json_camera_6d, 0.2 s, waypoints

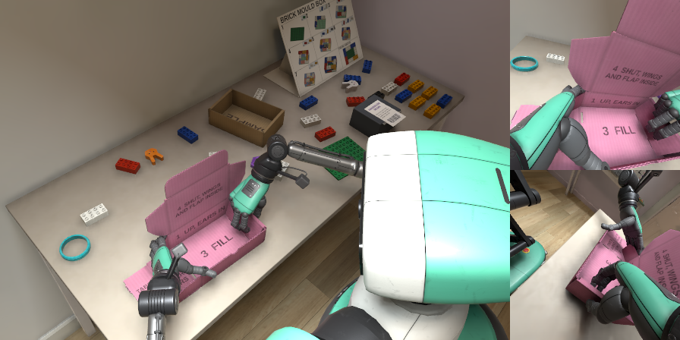R -12 138 1119, -2 66 75, -70 53 -48, 16, tips 16 34 123, 23 64 124, 5 64 125, -10 43 57, -22 42 52. L -151 203 1031, 54 4 84, 75 42 -50, 96, tips 15 37 106, 21 -130 107, 4 -131 108, -12 -131 104, -31 -125 84. Base. Camera 945, 5 -69 -73
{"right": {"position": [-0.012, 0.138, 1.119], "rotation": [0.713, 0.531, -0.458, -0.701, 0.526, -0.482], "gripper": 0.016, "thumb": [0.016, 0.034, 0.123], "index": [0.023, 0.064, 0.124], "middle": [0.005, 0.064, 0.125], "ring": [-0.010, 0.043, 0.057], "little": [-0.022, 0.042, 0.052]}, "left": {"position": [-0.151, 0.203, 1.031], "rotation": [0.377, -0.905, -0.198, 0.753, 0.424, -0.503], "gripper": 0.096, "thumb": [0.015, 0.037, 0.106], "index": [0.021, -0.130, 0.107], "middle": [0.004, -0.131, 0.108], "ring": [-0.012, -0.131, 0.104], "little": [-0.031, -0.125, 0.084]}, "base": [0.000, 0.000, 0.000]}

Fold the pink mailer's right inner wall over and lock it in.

{"right": {"position": [-0.012, 0.136, 1.122], "rotation": [0.713, 0.531, -0.458, -0.701, 0.514, -0.495], "gripper": 0.000, "thumb": [0.019, 0.065, 0.108], "index": [0.021, 0.049, 0.120], "middle": [0.005, 0.048, 0.118], "ring": [-0.010, 0.042, 0.056], "little": [-0.022, 0.042, 0.050]}, "left": {"position": [-0.152, 0.208, 1.038], "rotation": [0.401, -0.891, -0.214, 0.751, 0.454, -0.479], "gripper": 0.096, "thumb": [0.002, 0.030, 0.108], "index": [0.024, -0.127, 0.109], "middle": [0.004, -0.130, 0.108], "ring": [-0.012, -0.132, 0.104], "little": [-0.030, -0.125, 0.084]}, "base": [0.000, 0.000, 0.000]}
